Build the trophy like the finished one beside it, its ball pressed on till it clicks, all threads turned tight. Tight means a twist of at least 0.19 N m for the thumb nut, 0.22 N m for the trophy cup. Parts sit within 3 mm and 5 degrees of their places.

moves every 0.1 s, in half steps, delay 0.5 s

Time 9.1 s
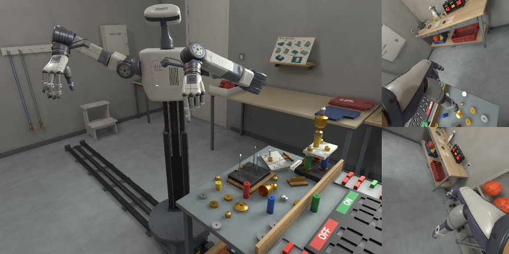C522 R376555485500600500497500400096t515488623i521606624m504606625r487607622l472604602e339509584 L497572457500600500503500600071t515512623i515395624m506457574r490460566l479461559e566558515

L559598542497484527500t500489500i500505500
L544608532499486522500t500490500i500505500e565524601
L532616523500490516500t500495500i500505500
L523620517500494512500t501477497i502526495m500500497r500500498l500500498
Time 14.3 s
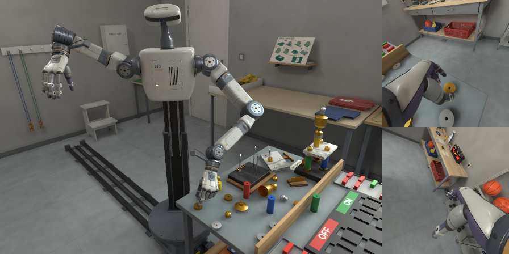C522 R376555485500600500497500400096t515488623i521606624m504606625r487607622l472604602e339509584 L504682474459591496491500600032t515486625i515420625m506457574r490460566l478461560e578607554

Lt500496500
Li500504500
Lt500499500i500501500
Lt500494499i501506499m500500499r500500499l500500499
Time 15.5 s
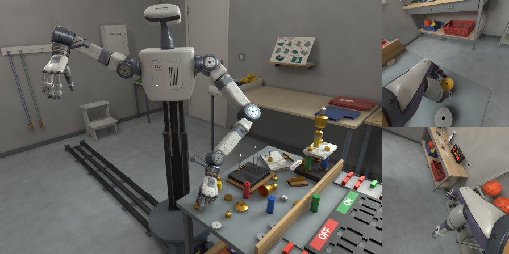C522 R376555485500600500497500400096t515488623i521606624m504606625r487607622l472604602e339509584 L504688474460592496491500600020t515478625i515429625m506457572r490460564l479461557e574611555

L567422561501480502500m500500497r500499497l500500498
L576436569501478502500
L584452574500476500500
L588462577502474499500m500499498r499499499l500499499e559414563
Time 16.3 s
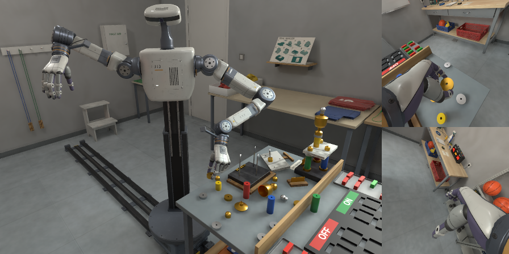C522 R376555485500600500497500400096t515488623i521606624m504606625r487607622l472604602e339509584 L521655489461591488473501596020t515478625i516429625m506457565r491460557l479461552e595593567

L580478572501476502500
L570484562501478502500
L551494545500484500500
L533502530500490500500
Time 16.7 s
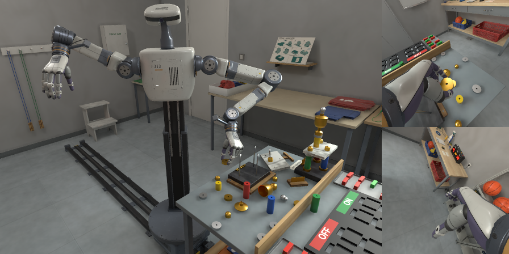C522 R376555485500600500497500400096t515488623i521606624m504606625r487607622l472604602e338509584 L540648506465591481454501589020t515478625i516429625m506456563r490459557l479460552e607572580

L517506513
L507504505502498499500
hold
hold
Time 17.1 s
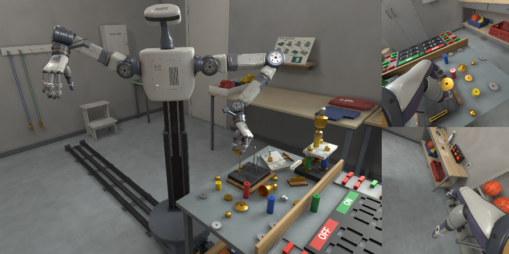C522 R376555485500600500497500400096t515488623i521606624m504606625r487607622l472604602e339509584 L557643520468591475440501580021t515478625i516429625m506455563r490457556l478459551e610547584

L497514499501500502500
L496528500
L498538501
L500542500t502485497l500499500
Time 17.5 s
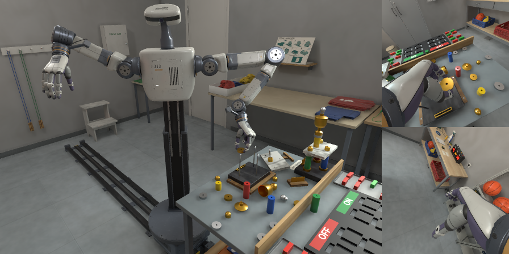C522 R376555485500600500497500400096t515488623i521606624m504606625r487607622l472604602e339509584 L560644523469591474437500578021t515478625i516429625m506455563r490457556l478459551e609543584

L500554500
L498568501
L498576501
L500576500
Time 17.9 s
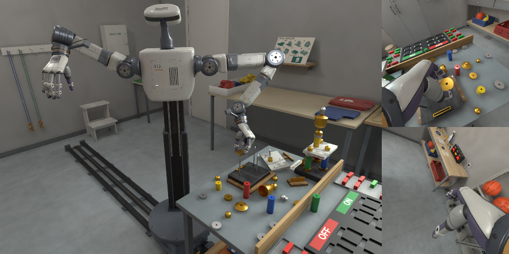C522 R376555485500600500497500400096t515488623i521606624m504606625r487607622l472604602e339509584 L559647523468591475437500578021t515478625i516429625m506455563r490457556l478459551e610546584

L500576500
L500572500
L500558500
L500540500
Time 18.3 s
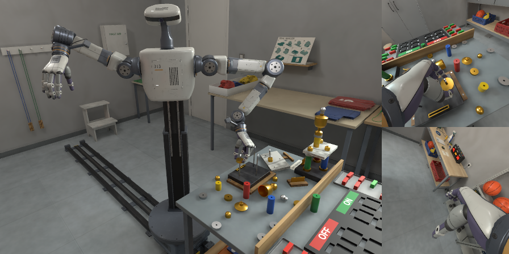C522 R376555485500600500497500400096t515488623i521606624m504606625r487607622l472604602e339509584 L559661523468591475437500578021t516478625i516429625m506455563r490457556l478458551e610558584

L500520500
hold
L500500500
hold
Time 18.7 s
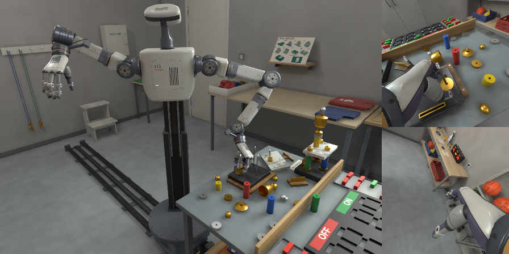C522 R376555485500600500497500400096t515488623i521606624m504606625r487607622l472604602e339509584 L559675523468591475437499578021t516478625i516429625m506455563r490457556l478458551e607573586

Lt501489498i501511498
Lt500496499i500504499
Lt500501500i500499500
Lt500503500i500497500
L500496500t500505500i500495500
L500476500t500507500i500492500m500501505r500502504l501502502
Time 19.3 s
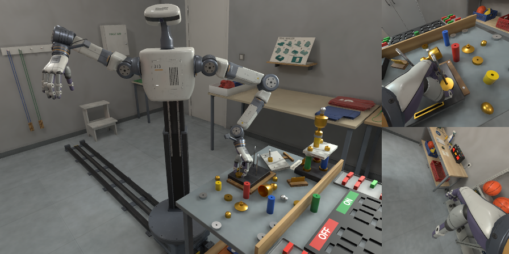C522 R376555485500600500497500400096t515488623i521606624m504606625r487607622l472604602e339509584 L559681523468591475437500578021t516478625i516429625m506455563r490457556l478458551e605578587

L500450500i500495500m500502507r500501504l501503504
L502418499t500503500i500498500m500501508r500502507l500501504
L499394498500498500500i500499500m500500506l500501503
L491386484500494500500m500500505r500500504
L480396465500486500500r500500502l500500502
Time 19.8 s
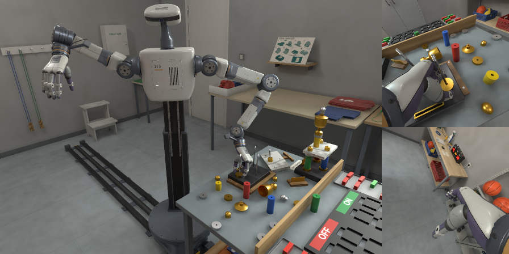C522 R376555485500600500497500400096t515488623i521606624m504606625r487607622l472604602e339509584 L559680523468591475437500578025t516481625i515426625m506455563r490457556l478458551e605577587

L461438432498474501500r500500502l501500502
L444484405498462501500e472636472
L436512392500454500500r500500502l500500502
L436524389500454500500t499500500l500500502
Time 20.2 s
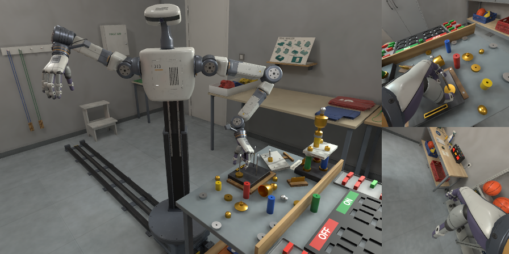C522 R376555485500600500497500400096t515488623i521606624m504606625r487607622l472604602e339509584 L559664523469592475437500577032t516486625i515421625m506456571r490459563l478460555e609563585

L444550405500462500500
L455578429500470500500
L474598462500482500500e433574471
L493602488e459544493
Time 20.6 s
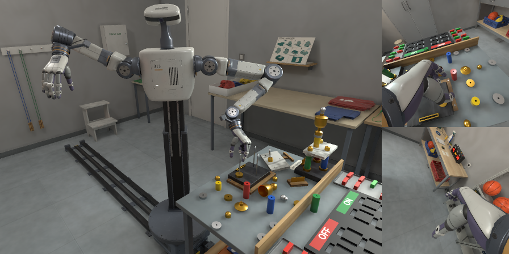C522 R376555486500600500497500400096t515488623i521606624m504606625r487607622l472604602e339509584 L552650510474591468424500565032t516486625i515420625m506457574r490459565l479461557e607570582

L503584501e477528504
L505560504e485518506
L503528501
hold
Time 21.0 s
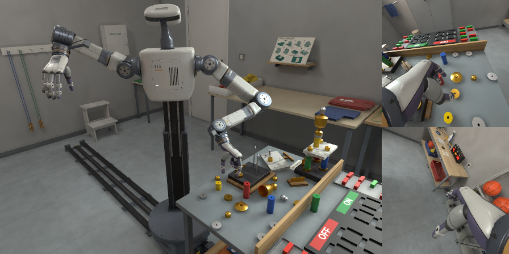C522 R376555485500600500497500400096t515488623i521606624m504606625r487607622l472604602e339508584 L541660489483591463409499541033t515486625i515420625m506457574r490459566l479461559e589602569

hold
hold
hold
hold
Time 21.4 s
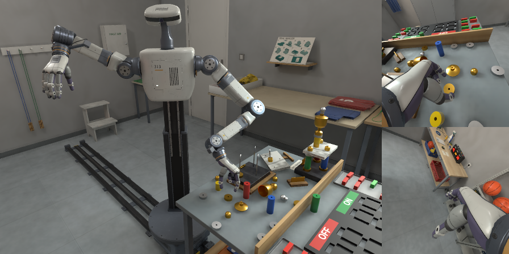C522 R376555485500600500497500400096t515488623i521606624m504606625r487607622l472604602e339509584 L540677488484591462408499538033t515486625i515420625m506457574r490459566l479461559e583609568

L501522502
L501542502
L501548502
L501538502499500498500t500495500i500505500
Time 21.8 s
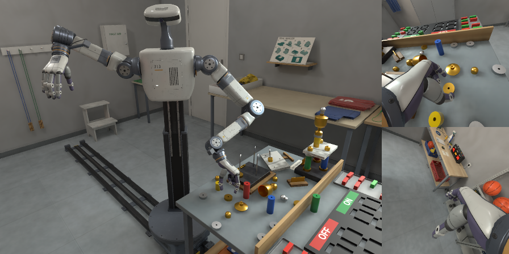C522 R376555485500600500497500400096t515488623i521606624m504606625r487607622l472604602e339509584 L540678488484591462408499538033t515486625i515420625m506457574r490459566l479461559e582610568

L502524499
L500514500t500495500i500505500
Lt500495500i500505500
Li500505500
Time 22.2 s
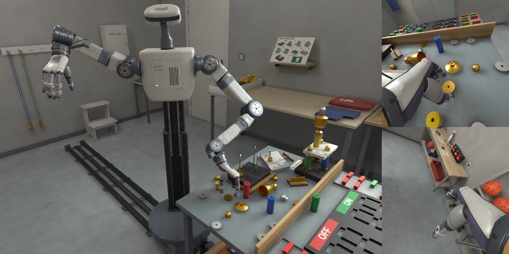C522 R376555485500600500497500400096t515488623i521606624m504606625r487607622l472604602e339509584 L540684488484591462408499538033t515486625i515420625m506457574r490459566l479461559e581611569

Lt500495500i500505500
Lt500494500i500502500
Lt500495499i500504499r500500499
Lt500490498i501509498m500500498r500500497l500500498
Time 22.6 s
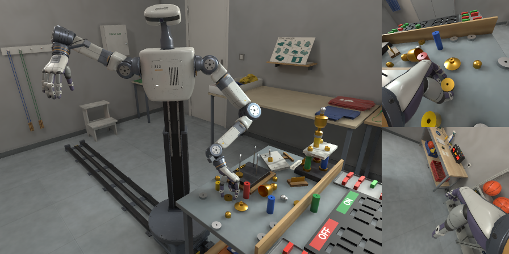C522 R376555485500600500497500400096t515488623i521606624m504606625r487607622l472604602e339509584 L540689488485591462408500538026t515482625i515425625m506457574r490459566l479461559e579613569

L502498499t500485496i501515496m500500497l501500497
L502476499m500500497r500500497
L503448501500502500500t500487498i501512498m500500497r500500497l501499498e525476495
L508416507500506500500t500493499i501508499m500500497r500500497l501500498e545456498
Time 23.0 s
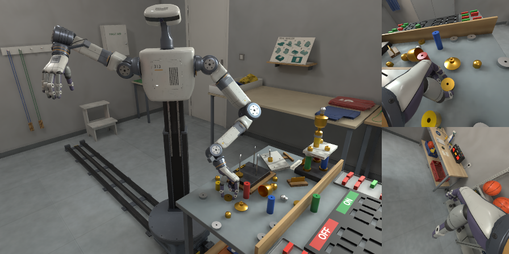C522 R376555485500600500497500400096t515488623i521606624m504606625r487607622l472604602e339509584 L540689488484591462408500538023t516480625i515428626m506457574r490459566l479461559e579613569

L516392512500514500500t500494499i501506499m500500497r500500497l500500498
L532384523500528500500t500493499i501507499m500500497r500500497l500500498
L548390535500540500500t500491498i502509498m500500497l500500498
L564406547500554500500t500489498i502510498m500500497r500499497l500499498
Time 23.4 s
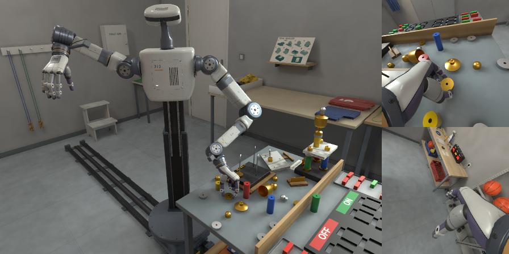C522 R376555485500600500497500400096t515488623i521606624m504606625r487607622l472604602e339509584 L540685488485591462408500538020t515478624i515430625m506457571r490459563l479461557e579613570

L572424553500564500500t500487497i501512497m500500497l500499498
L579442558500572500500t500486497i501514497m500499498
L577460558500572500500t501485497m500499498r499499499l500499499
L561478546501556502500r499499499l500499499
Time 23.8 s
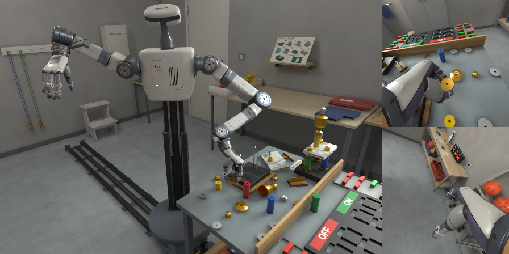C522 R376555485500600500497500400096t515488623i521606624m504606625r487607622l472604602e339509584 L545663492479591465414500552021t515479624i515429625m506457567r490460560l479460554e592600572

L538490531503534501500t501486497m500499499
L524496518501522502500
L524496514500520500500t500490498i501510498r500499499
L525494516500520500500t500494499i501506499e500486523
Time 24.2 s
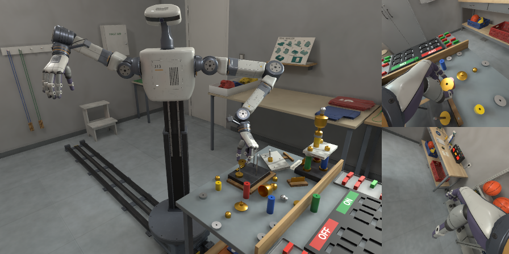C522 R376555485500600500497500400096t515488623i521606624m504606625r487607622l472604602e339509584 L558649502468591475442501581020t515478624i515430625m506456564r490459557l479459552e609561582

L523494517500520500500m500500501r500499500l500500501e500494528
L521492516500518500500r500500501e500504537
L522496518502518499500m500501502l501501501e500510541
L520494511500516500500
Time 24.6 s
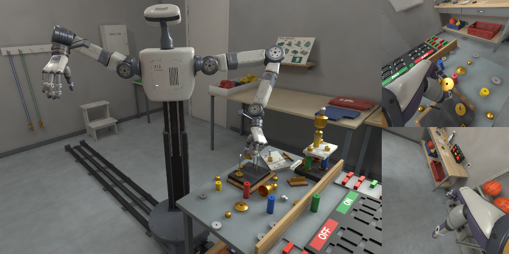C522 R376555485500600500497500400096t515488623i521606624m504606625r487607622l472604602e339509584 L567646511461591488471500596021t515478624i515430625m506455563r490458556l478458551e609541585

L519496510500512500500
L511498507500510500500e500526539
L509502508500510500500e498526533
L509500508500510500500e498522529
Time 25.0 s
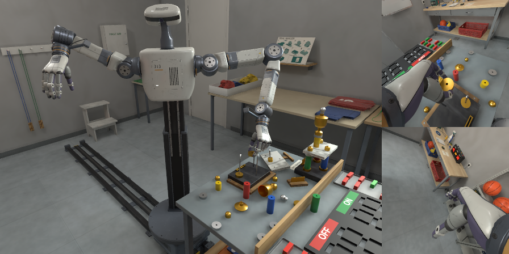C522 R376555485500600500497500400096t515488623i521606624m504606625r487607622l472604602e339509584 L572644514460591494484500599021t515479624i515429625m506455564r490457557l478458552e609540591

L509498508500510500500
L511496507500510500500
L511498507500512500500
L511498507500512500500
